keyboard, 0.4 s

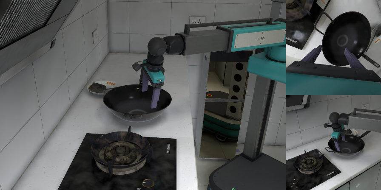R 31 566 1186, -10 94 31, -35 -33 88, 99. Camera 719, 0 43 91, 100 -1 0

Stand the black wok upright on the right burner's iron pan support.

> a14 f7 w60 k9 e22 l1 x4
